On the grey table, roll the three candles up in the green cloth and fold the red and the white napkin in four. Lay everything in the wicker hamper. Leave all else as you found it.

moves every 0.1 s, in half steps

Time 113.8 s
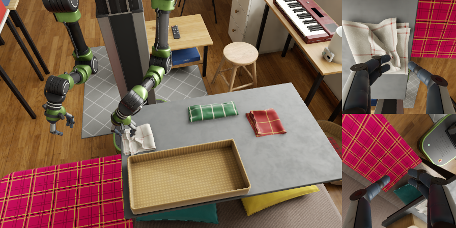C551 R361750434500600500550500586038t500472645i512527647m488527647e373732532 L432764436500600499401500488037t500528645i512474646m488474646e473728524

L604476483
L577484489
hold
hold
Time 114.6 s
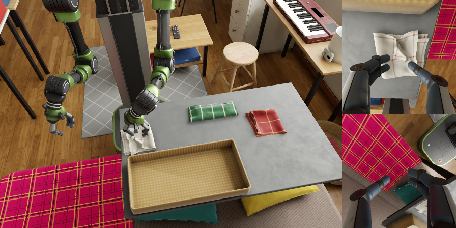C551 R361749434500600500550500586038t500472645i512527647m488527647e373732532 L447760433500600500401500488038t500528645i512473646m488473646e477727523

L601516537
L603516542
L574512531
hold
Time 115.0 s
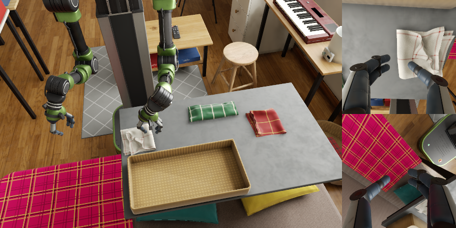C551 R362749434500600500550500586038t500472645i512527647m488527647e373732532 L463763439500600499401499488038t500528645i512473646m488473646e481730530

hold
L501502504
hold
hold
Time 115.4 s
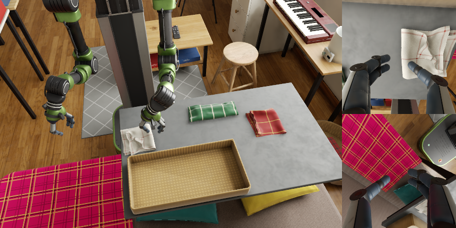C551 R362750434500600500550500586038t500472645i512527647m488527647e373732532 L464763439500600500401500488038t500528645i512473646m488473646e482730530

L489528502500498500500
L480552499500494500500
L476568498
L480560499500494500500
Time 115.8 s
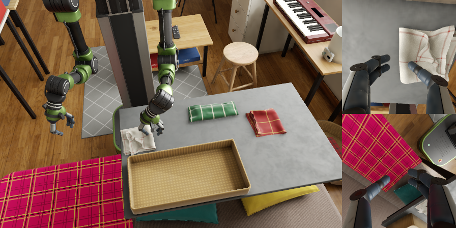C551 R362749434500600500550500586038t500472645i512527647m488527647e373732532 L462769439500600500401500486038t500528645i512473646m488473646e481730531

L488546500
L494532501t500496500i500504500m500503500
L496520501t500495500m500504500
L496510501t500495500i500504500m500504500
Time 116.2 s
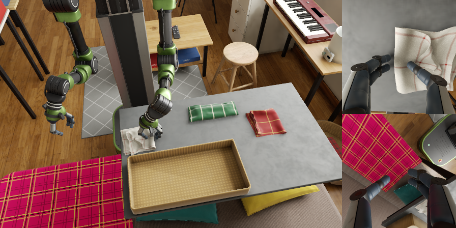C551 R362749434500600500550500586038t500472645i512527647m488527647e373732532 L461775439500600500401500484033t500526645i512476646m488475646e481730532

L495506503t500495500i500504500m500504500
L495506503t500495500i500504500m500504500
L495506503t500495500i500504500m500504500
L495506503t500495500i500504500m500504500
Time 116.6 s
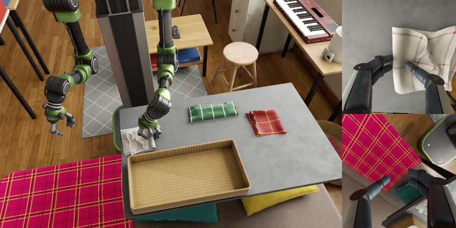C551 R361749434500600500550500586038t500472645i512527647m488527647e373732532 L460775438500600500401500484025t500521645i512479646m488479646e481730532

L495506503t500496500i500504500m500504500
L495506503t500496500i500504500m500504500
L496506501t500496500i500504500m500504500
L496506501t500496500i500504500m500504500
